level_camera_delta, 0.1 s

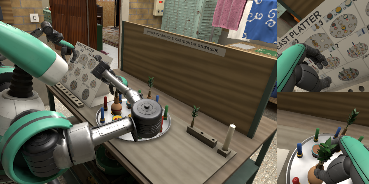R -76 476 936, -16 90 40, 89 -4 44, 22, tips 15 27 125, 24 64 125, 6 64 126, -10 41 62, -22 40 57. L -381 410 1167, -1 100 0, -67 -1 -74, 25, tips 15 -27 124, 23 -67 126, 7 -67 125, -10 -40 66, -22 -39 60. Base. Camera 620, 3 45 89, 100 -7 0

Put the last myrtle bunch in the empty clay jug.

R500500500500500500503t500500500i500503500m500502500r500500501l501499501 L500500500500500500501t500500500i500500500m500500500r500500500l500500500 B500500500
